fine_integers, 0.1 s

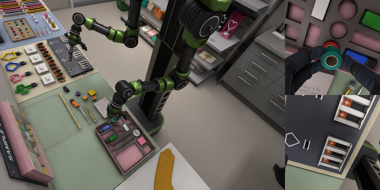R 422 -360 958, 0 0 -100, -87 -50 0, 126, tips 0 -75 146, 12 74 147, -12 74 147. L 424 208 919, 0 -1 -100, 93 37 -1, 21, tips 0 20 145, 12 -19 147, -12 -18 147. Base. Camera 612 554 1730, -43 -41 -80, -83 54 16
42157,-36003,95812,27197,-15694,-30,12610,0,-7498,14553,1152,7367,14672,-1151,7368,14672,42443,20765,91884,17588,26001,-157,2079,0,1957,14534,1151,-1853,14654,-1151,-1813,14683,0,0,0

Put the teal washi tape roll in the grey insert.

42167,-36017,95803,27190,-15690,-46,12610,0,-7483,14560,1151,7360,14675,-1151,7360,14675,42037,24055,91328,17938,25784,-28,593,0,1089,14245,1152,-1078,14386,-1151,-1035,14460,0,-2,0
